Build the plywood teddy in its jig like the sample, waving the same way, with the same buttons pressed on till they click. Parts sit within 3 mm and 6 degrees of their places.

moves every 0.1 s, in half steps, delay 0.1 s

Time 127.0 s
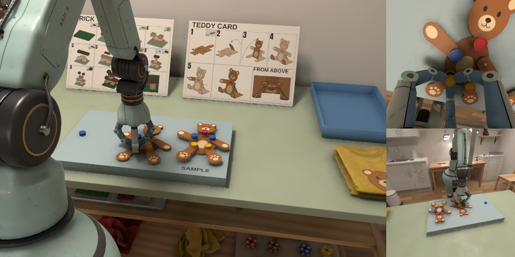C531 R465655479500600500593500462016t500484631i513508631m486507631e452514443

Ri496496497m505496497
hold
hold
hold
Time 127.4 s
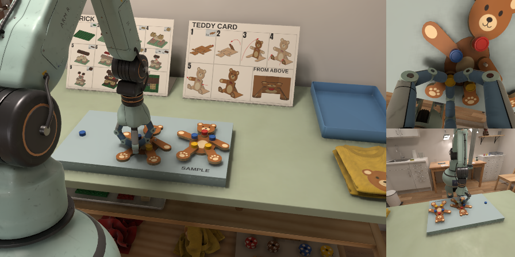C531 R465655479500600501593500462016t500484632i513507631m486507631e452514443

Rt500502499i498499499m502498499
Rt500499500i500501500m499500500
Rt500498500i502501500m498501500
Rt500496500i504502500m496502500
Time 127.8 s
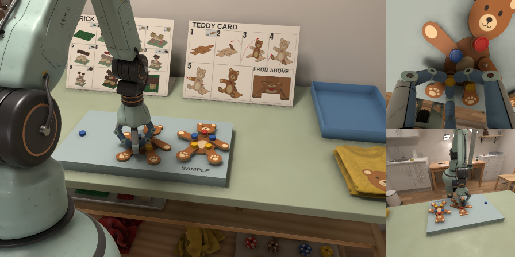C531 R465655479500600501593500462018t500483632i514508632m485508632e452514443

hold
hold
Rt500498500i502502500m499501500
Ri502501501m499501501
R500490500t500499501i501501501m499501501
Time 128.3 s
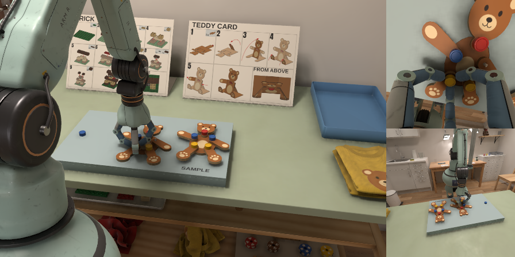C531 R465655479500600501593500462026t500479632i518510632m482509632e452514443

R500472500i501501501m499501501
R494470502m500501500
R483480506500498500500
R461492517498496501500
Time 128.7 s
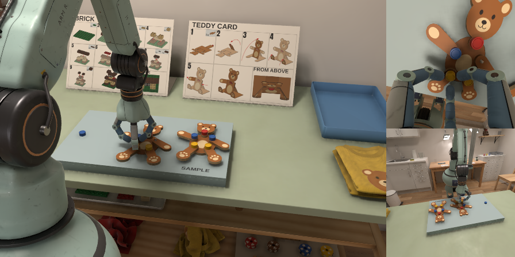C531 R464650479500600501593500462028t500478633i519511632m481510633e450510441

R437496531498494501500
R416500539500492500500
R401500546500490500500
R399500545500490500500
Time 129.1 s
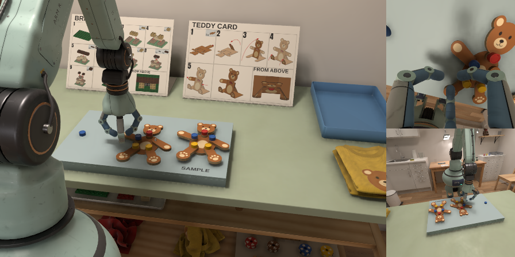C531 R449650486500600500595500467028t500478633i519511633m481511633e441512444

R399500545501490502500
R406500543501492502500
R423500535501494502500
R443502526501496502500
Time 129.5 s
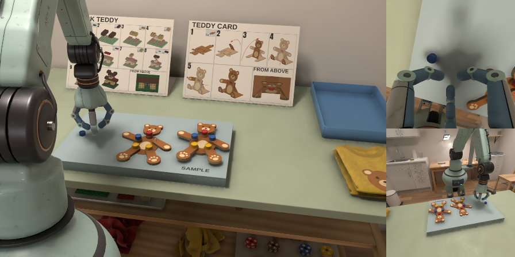C531 R428650496500600500597500474028t500478633i519511633m481511633e431515447

R465506515500496500500
R482508509
R495510503
R500508500
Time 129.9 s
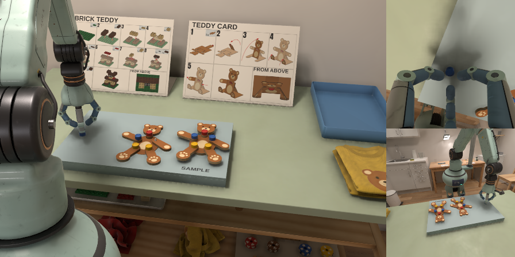C531 R421651499500600500597500476028t500478633i519511633m481511633e428518449

hold
hold
R501502502
R500512500
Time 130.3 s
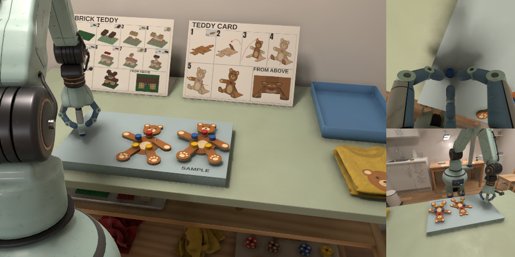C531 R421652499500600500597500476028t500478633i519511633m481511633e428518449

R501520497
R499522498
R500522500
R500516500
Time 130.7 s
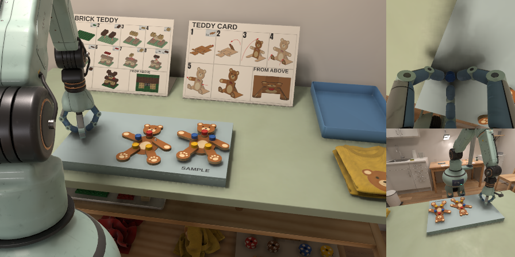C531 R421657499500600500597500476028t500478633i519511633m481511633e428521452

R500508500
hold
hold
Rt500505500i496498500m504498500
hold
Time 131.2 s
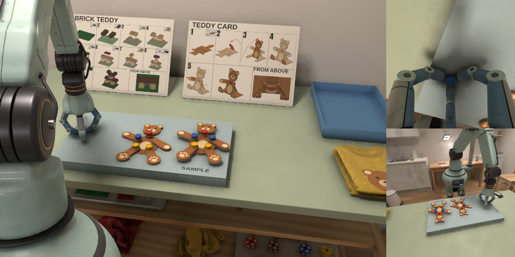C531 R421657499500600500597500476028t500478633i519511632m481511632e428522452

Rt500505500i496498500m504498500
Rt500504500i496498500m504498500
Rt500503500i496498500m504498500
Rt500499500i499500500m501500500
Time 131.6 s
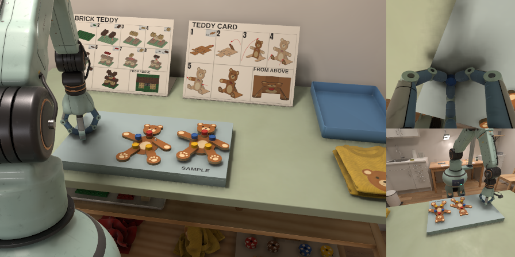C531 R421657499500600500597500476018t500484633i515509633m486509633e428522452

Rt500501498i497498497m503498497
Rt500503497i494497496m506497496
Rt500505496i493496495m507496495
Rt500504497i494497496m506497496
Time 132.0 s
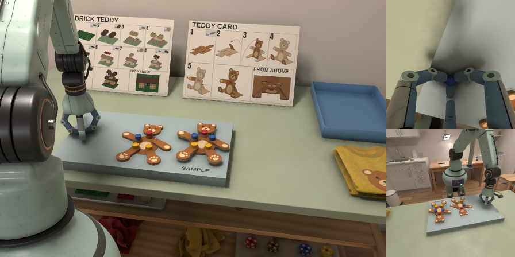C531 R421658499500600500597500476016t500484631i514508632m487508632e427522452

Rt500504498
Rt500503499
hold
R500498500
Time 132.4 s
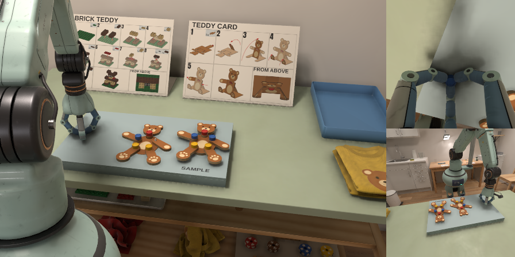C531 R421658499500600500597500476015t500484632i514508631m487508631e427522452

R500492500
R503482501
R513466499500496500500
R527456495500490500500
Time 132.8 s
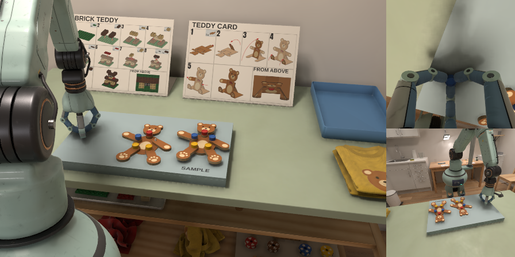C531 R422653499500600500597500477015t500484632i514508631m487508631e428519450

R552470488500482500500
R576492485500474500500
R596500484500466500500
R609500481498462501500
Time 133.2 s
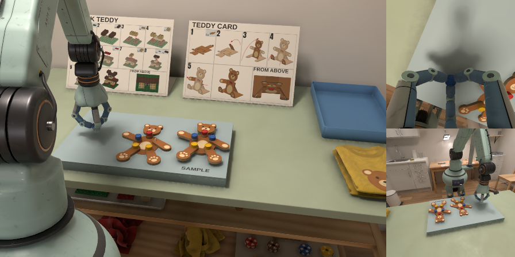C531 R438650496500600500600500496015t500484632i514508631m487508631e437515447

R612500479500460500500
R615500479500458500500
R610500480500460500500
R609500481499462498500
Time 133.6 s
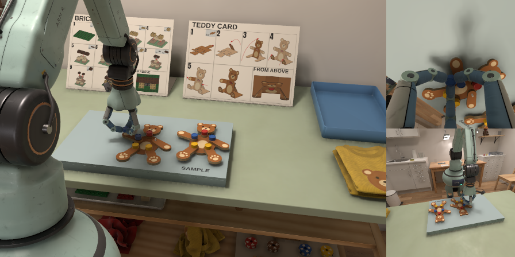C531 R462650491499600500597501526015t500484632i514508631m487508631e450514445

R594500483499466498500
R574500486502472499500
R550502490502482499500
R529506493499490498500
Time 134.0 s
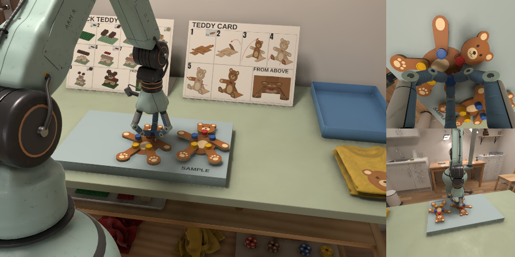C531 R479650488499600500589501545015t500484632i514508631m487508631e458515443

R513510499499494498500t500504498i495497497m505496497
R503512501
R500508500
hold
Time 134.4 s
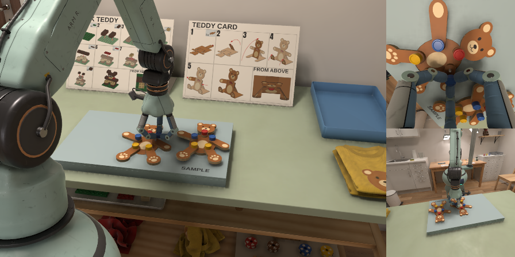C531 R481652487500600500588500547015t500485632i514507631m486507632e460517444

hold
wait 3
R492502505
R482504509
R485506507
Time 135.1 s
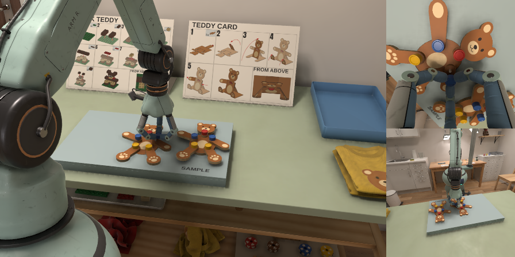C531 R480652488500600500588500547015t500485632i514507631m486507632e459517444

R497506502
R502508499
R502508499
R500508500
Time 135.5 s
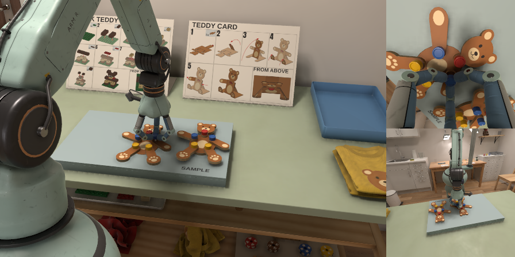C531 R478654488500600500588500547015t500485632i514507631m486507632e459518445

R499508503
R501506502
R500504500
hold
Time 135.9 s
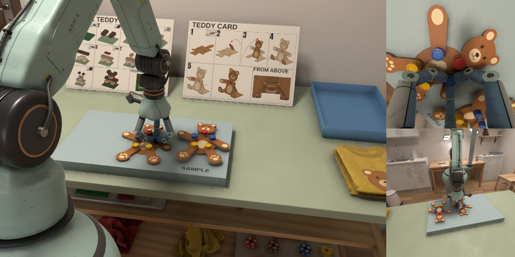C531 R479655489500600500588500547015t500484632i514507631m486507632e459519446

hold
hold
Rt500502499i497499499m503499498
Rt500500499i499500500m501500500
Rt500498500i502501500m498501500
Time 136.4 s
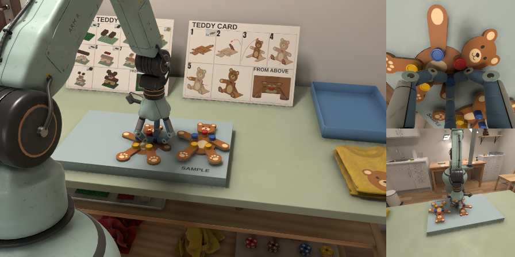C531 R478655489500600500588500547016t500484632i514508632m486508632e459519446

Rt500496500i504502500m496502500
Rt500496500
hold
Rt500498500i502501500m498501500
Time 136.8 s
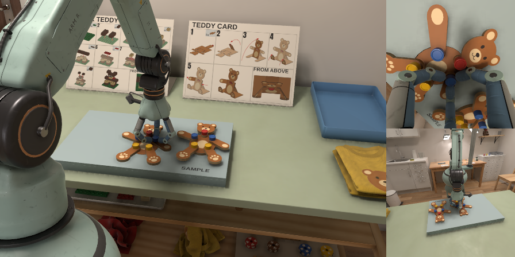C531 R478655489500600500588500547025t500480632i518510632m482509632e459519446

Rm499501501
R500490500t500499501i501501501
R500470500t500499501m499501501
R500466500
hold
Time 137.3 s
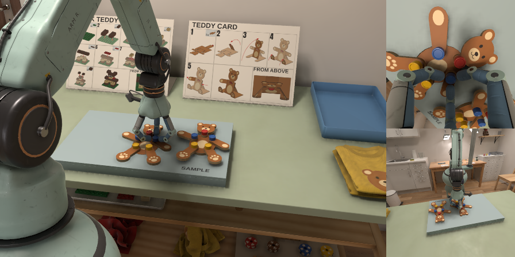C531 R478651489500600500588500547028t500478633i519511633m481510633e458516444

R500496500
hold
hold
Rt500505500i495498500m505498500
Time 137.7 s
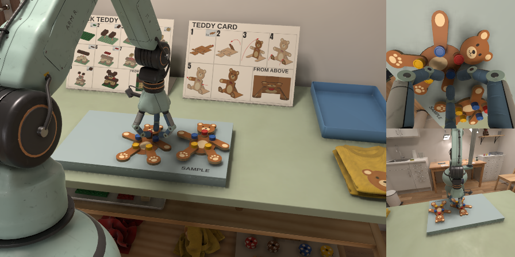C531 R478650489500600500588500547028t500478633i519511633m481511633e458516443

hold
Rt500505500i495497500m505498500
Rt500504500i495497500m505497500
Rt500504500i496497500m504497500
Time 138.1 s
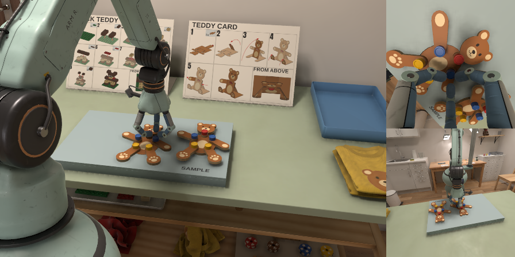C531 R478650489500600500588500547016t500484633i514508633m486508633e458516443

Rt500504500i495497500m505497500
Rt500504500i495497500m505497500
Rt500504500i495497500m505497500
Rt500505500i495497500m505497500
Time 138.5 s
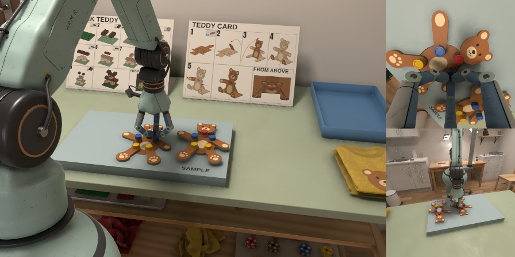C531 R478650489500600500588500547004t500489633i508505633m492505633e458516443

Rt500505500i495497500m505497500
Rt500505500i496498499m504498499
Rt500502498i496498497m504498497
Rt500503498i494497496m506497496
Rt500503497
Ri494497496
R500504500
R500512500
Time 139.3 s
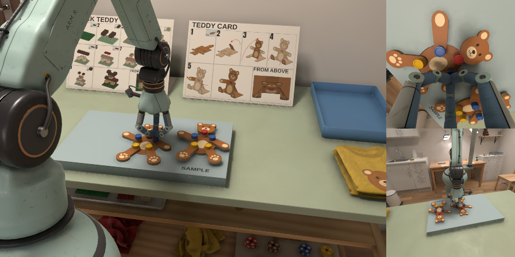C531 R478650489500600500588500547000t500492633i506503634m493503634e458516444

R500518500
R500520500
R500522500
R499528498
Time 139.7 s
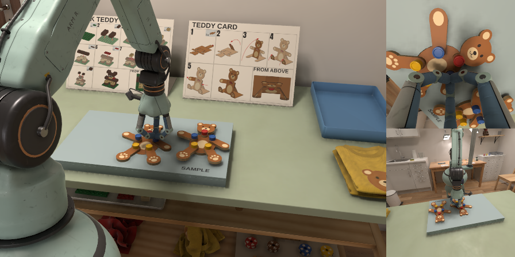C531 R479653489500600500588500547000t500492633i507502633m493503633e459518445

R499532498
R499538498t500510495i486494491m514493491
R499538498t500516490i478489482m522489482
Rt500518488i476487478m524487478
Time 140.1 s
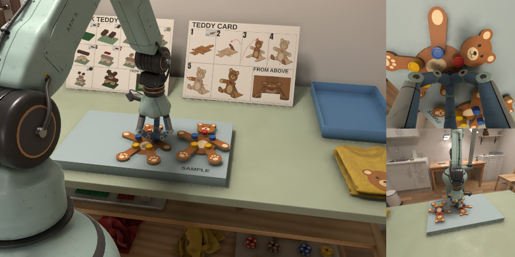C531 R479653489500600501588499547000t500493630i506502631m494503630e459518445

R499522498t500518488
R499494498
R487482513
R468486544t500517485i476486475m524486475
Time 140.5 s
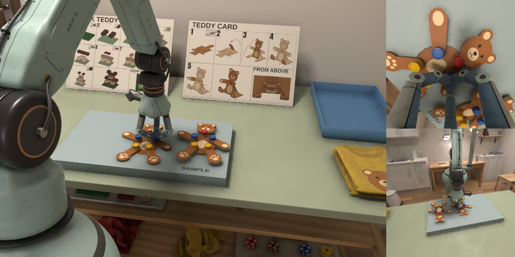C531 R478652489500600500588500547000t500494632i505503632m495503632e458517445

R464502549
R479518527t500518485
R495522508
R501524497
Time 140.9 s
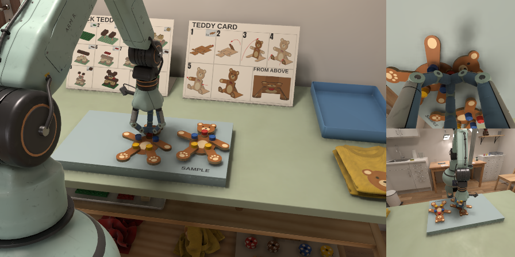C531 R473653497500600500588500547000t500494632i505502632m495503632e455520448

R501532497
R502536499
R502538499t500518486m524487476
Ri476487476
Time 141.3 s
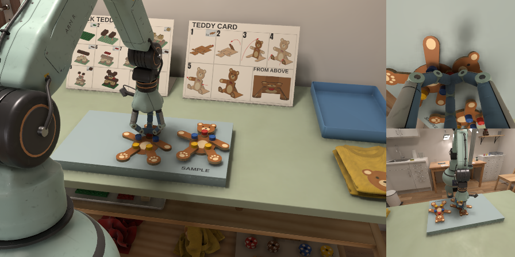C531 R473653497500600501588499547000t500493631i505502631m495502631e455521448

R499522498
R499496498
R484484486
R455486467
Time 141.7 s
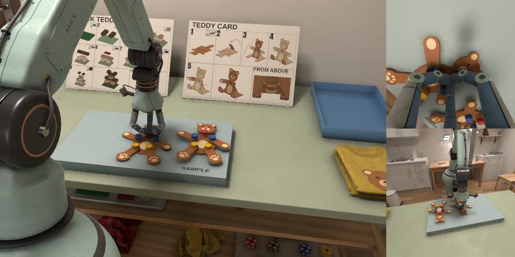C531 R473652496500600500588500547000t500494632i505502632m495503632e454519447

R451500464
R474516481
R495524496
R500524500
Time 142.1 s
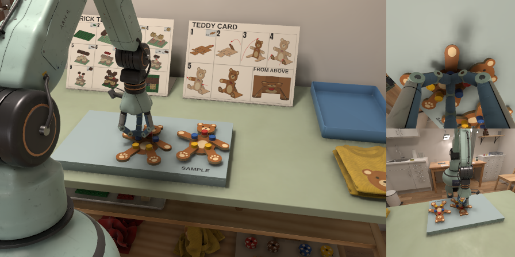C531 R465653491500600500588500547000t500494632i505502632m495503632e451517446

R500532500
R502536499
R502538499
hold
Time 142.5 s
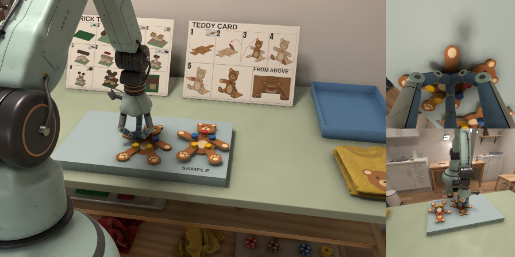C531 R465653491500600501588499547000t500493631i505502631m495502631e451517447

R500524500
R500496500
R500482486
R501480464
R499490446
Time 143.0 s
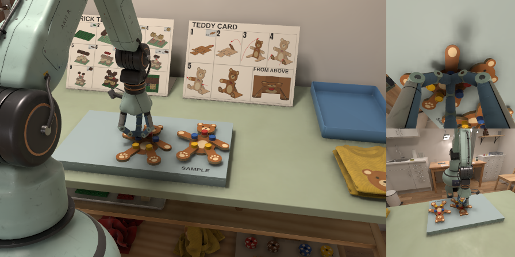C531 R465651489500600500588500547000t500494632i505503632m495503632e451514444

R500502443
R499512458
R500520481
R500524496
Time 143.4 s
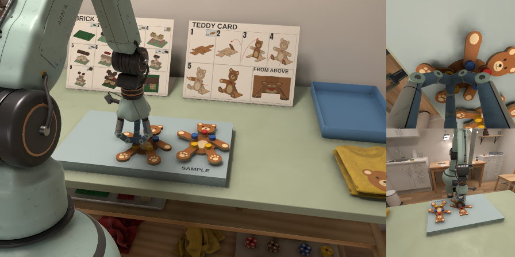C531 R465652479500600500588500547000t500494632i505503632m495503632e452512442

R500524500t500514488i479489480m520489480
R500530500t500517485i476487475m524487475
R500536500m524487476
R500538500
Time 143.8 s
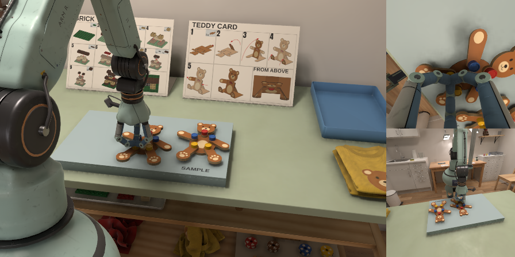C531 R465653479500600501588500547000t500493631i505502631m495502631e452513443

Rt500518487i476487477
R499522498
R499494498
R511482498
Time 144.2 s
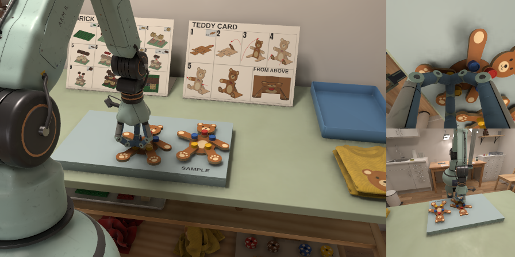C531 R465653478500600500588500547000t500494632i505502632m495502632e452512442

R528482496t500518485i476487475
R541492493m524487475
R545502493
R535512495
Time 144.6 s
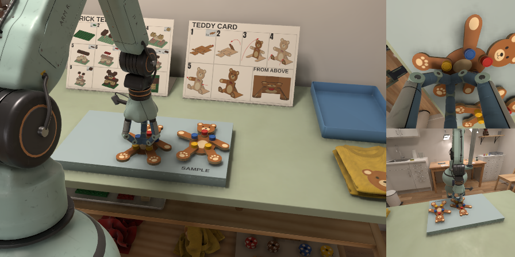C531 R473651477499600500588501547000t500494632i505502632m495503632e456511440

R515520498
R503522501
R500524500t500514488i479489480m520489480
R500532500t500518485i476487475m524487475
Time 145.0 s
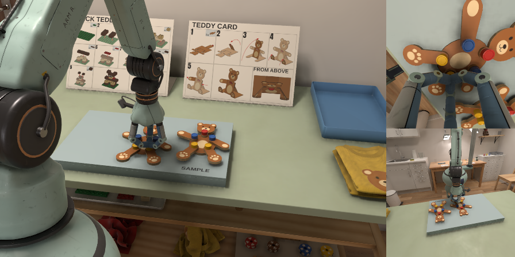C531 R475653477500600501588500547000t500494631i505502632m495502632e457513441

R500536500t500518486m524487476
R500538500
Ri476487477
R498522501
R498496501
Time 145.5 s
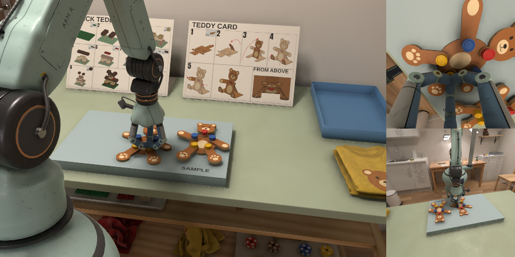C531 R475653477500600501588499547000t500493631i505502631m495502631e457513441

R500474500i476487476
R500458500
R499464498t500518485m524487475
R499484498
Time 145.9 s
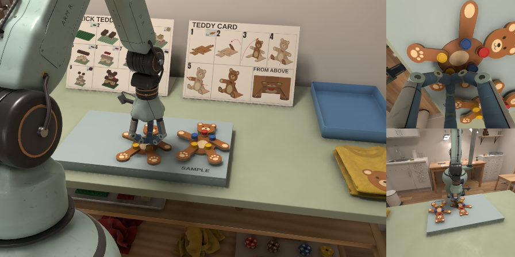C531 R475647477500600500588500547000t500494632i505502633m495502632e456509437

hold
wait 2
R500500500t500514488i479489480m520489480
Rt500510492i484492486m516492486
R499486498t500504498i489495493m511495493
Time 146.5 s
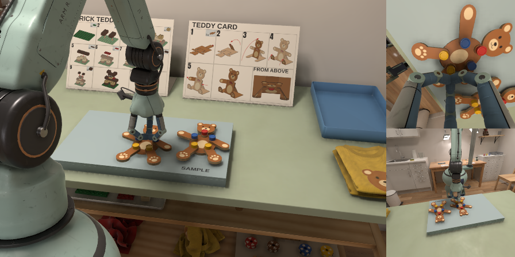C531 R475646477500600500588500547000t500494632i505502633m495502632e456508437

R497462495t500476515i516510514m484510514
R495440484t500438518i548529518m452529518
R489426471t500433514i564538512m436538513
R483424459t500449501i553531502m447531502
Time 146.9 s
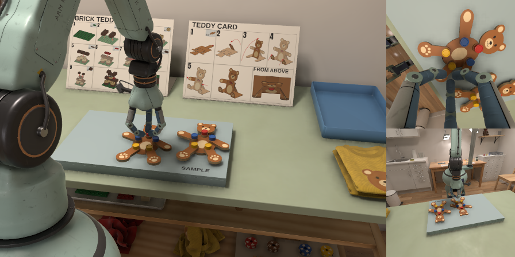C531 R474636474500600500588500547061t500456651i530518650m470518650e452500428

R481432448t500474495i529517494m470517494
R480444442t500489496m490506495
R478458443i503502498m496502498
R480472449t500499499m499500499
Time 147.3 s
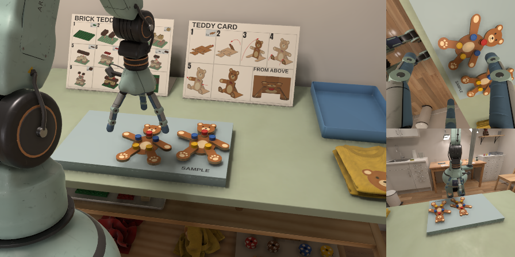C531 R469622463500600501588500547142t500417647i571541647m429542647e446490413

R485484462
R491494475t500501500i500499500m501499500
hold
hold
